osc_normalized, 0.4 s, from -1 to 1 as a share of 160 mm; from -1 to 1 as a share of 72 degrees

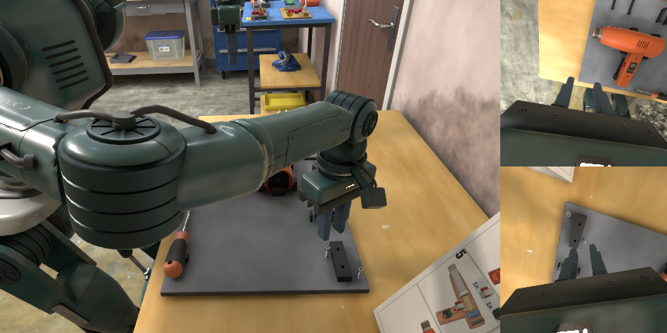R 543 -182 87, 0 -1 -100, -87 -49 0, 23. L 374 256 253, 0 0 -100, -2 -100 0, 36. Base. Camera 419 -579 497, -2 82 -57, 100 -1 -4

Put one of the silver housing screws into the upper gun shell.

[-0.006, 0.004, -0.110, 0.000, 0.000, 0.000, 0.59, 0.000, 0.000, 0.000, 0.000, 0.000, 0.000, 0.35, 0.000, 0.000, 0.000]
